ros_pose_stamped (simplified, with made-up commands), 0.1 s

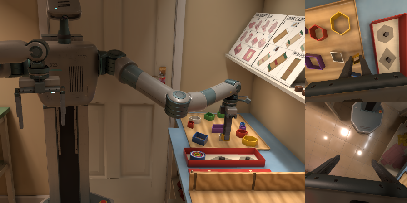R 510 -114 274, 0 0 -100, 0 100 0, 128. L 346 757 63, 0 0 -100, 94 -33 0, 26. Base. Camera 1619 -95 694, -90 32 -30, 32 95 4
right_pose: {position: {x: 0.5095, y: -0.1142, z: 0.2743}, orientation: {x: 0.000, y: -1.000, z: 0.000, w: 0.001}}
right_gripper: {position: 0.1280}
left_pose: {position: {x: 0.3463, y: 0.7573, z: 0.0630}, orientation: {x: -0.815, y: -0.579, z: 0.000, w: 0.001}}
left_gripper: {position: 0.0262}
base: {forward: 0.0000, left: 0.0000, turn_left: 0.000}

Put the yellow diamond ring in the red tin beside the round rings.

right_pose: {position: {x: 0.5096, y: -0.1143, z: 0.2742}, orientation: {x: 0.000, y: -1.000, z: 0.000, w: 0.001}}
left_pose: {position: {x: 0.3690, y: 0.7406, z: 0.0715}, orientation: {x: -0.778, y: -0.628, z: 0.001, w: 0.001}}
left_gripper: {position: 0.0183}
